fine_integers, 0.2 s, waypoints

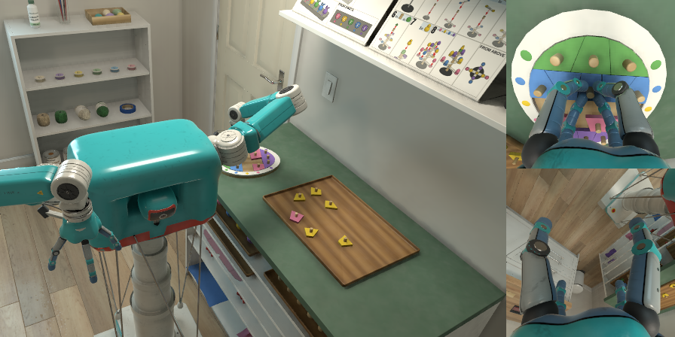R 341 -245 323, 0 0 -100, 0 100 0, 126, tips 0 -73 123, 72 0 123, 0 72 123, -72 0 123. L -289 483 36, -1 0 -100, -89 -46 1, 15, tips 0 13 123, 14 0 123, 0 -15 123, -14 0 123. Base. Camera 1119 -318 1094, -69 44 -57, 48 87 9
34066,-24477,32271,43,-31408,-49,12610,0,-7257,12321,7240,0,12327,0,7241,12327,-7240,0,12327,-28896,48281,3627,26790,-16257,-115,1524,0,1345,12297,1387,0,12285,0,-1519,12323,-1439,0,12296,0,0,0

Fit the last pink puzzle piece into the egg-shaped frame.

34116,-24478,32255,-2,-31405,0,12610,0,-7253,12323,7235,0,12329,0,7235,12329,-7235,0,12329,-28267,48551,5029,26734,-16341,-165,1987,0,1656,12295,1609,0,12280,0,-1686,12324,-1717,0,12297,-3,2,-5
